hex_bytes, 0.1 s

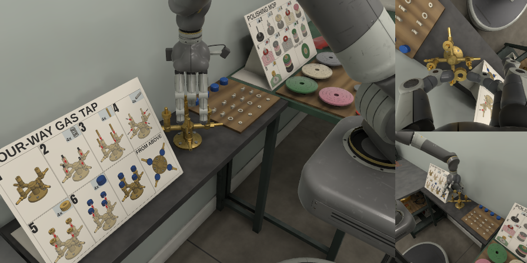R -19 545 863, 0 100 -1, 2 -1 -100, 24, tips 0 -26 157, 30 99 175, 0 21 160, -30 95 175. Base. Camera 727, 0 61 79, 100 0 0

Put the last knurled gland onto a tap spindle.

7D88678037FA8007CCF08800800800800800800800800800800800800800800800
